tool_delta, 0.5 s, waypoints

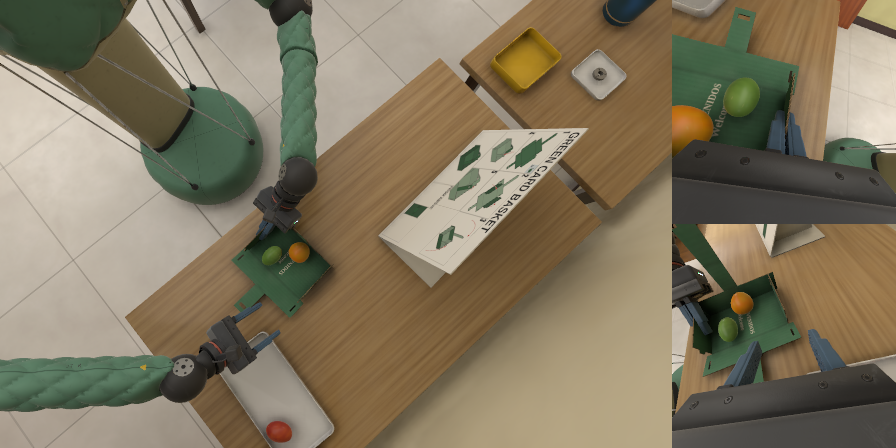R -162 890 -90, 64 62 45, 58 0 -81, 66. L -188 956 125, -51 67 -54, -73 0 68, 1. Camera 1759, 0 99 16, 100 0 0

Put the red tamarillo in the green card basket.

R458604448485503512506 L500500500500500500499
